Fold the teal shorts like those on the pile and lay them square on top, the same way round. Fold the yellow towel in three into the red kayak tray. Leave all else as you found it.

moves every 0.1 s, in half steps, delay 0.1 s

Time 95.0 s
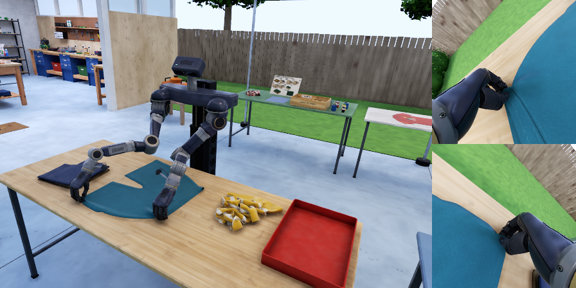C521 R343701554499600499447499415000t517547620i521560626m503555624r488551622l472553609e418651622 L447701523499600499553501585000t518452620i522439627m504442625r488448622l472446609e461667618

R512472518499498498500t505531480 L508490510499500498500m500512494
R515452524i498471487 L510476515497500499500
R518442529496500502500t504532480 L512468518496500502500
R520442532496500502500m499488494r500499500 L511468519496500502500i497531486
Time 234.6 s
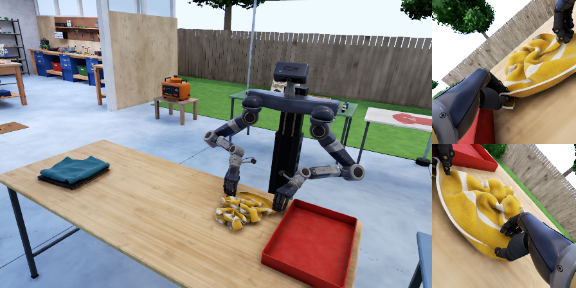C521 R538699574496599484478483404039t515518626i521572625m504572625r488573622l473575609e508660677 L588698541464587467564548560000t515461625i522450626m503452625r487453622l472451609e701668586

R502496512l500502500
R503496514t500492499m500502500r500502500l500502500
R504498516t500497499i500501500
R505498518t501502499i499494499m500497499r500494500l500494500
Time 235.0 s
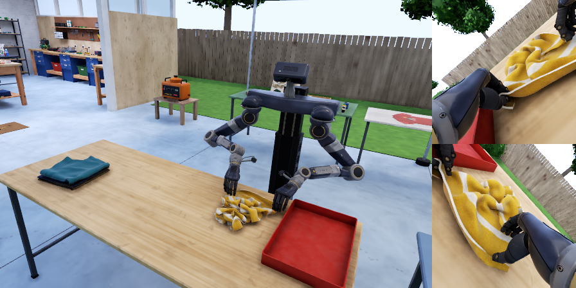C521 R538698576496599483478483404054t515506625i521575626m504575625r488575622l473577609e508660679 L588698541464588467564548560000t515461625i522450626m503452625r487453622l472451609e701668585

R507498521t500499499i500501500m500501500r500501500l500502500
R505498518t500507499l500503500
Rt500506500
Rt500507500i500502500
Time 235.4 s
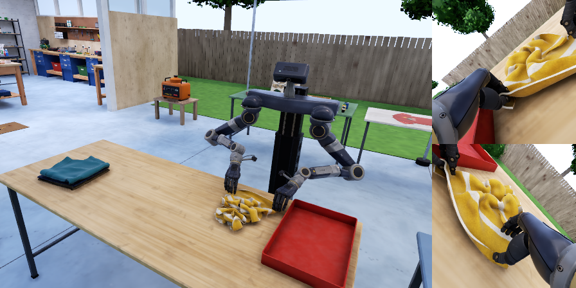C521 R539697580496598483478482404050t515510624i521575625m504575625r488576622l473578609e509660683 L588698541464588467564548560000t515461625i522450626m503452625r487453622l472451609e701668586

Rt500505500i500498500m500499500r500499500l500499500
Rt501519497i499489498m500494499r500493500l500493500
Rt500503500i500501500m500501500r500501500l500501500
Rl500502500
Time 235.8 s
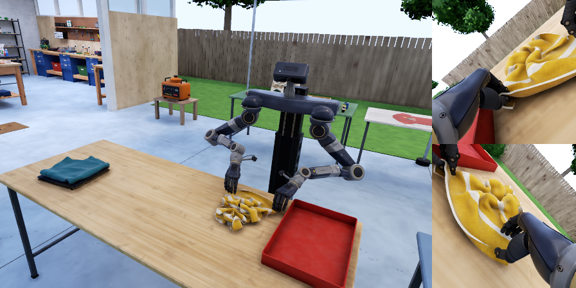C521 R539697580496598483478483404033t516523623i521569625m504572625r488573622l472575609e509660683 L588698541464588467564548560000t515461625i522450626m503452625r487453622l472451609e701668586

Rr500504500
Ri500502500
hold
R501498502
R499488503
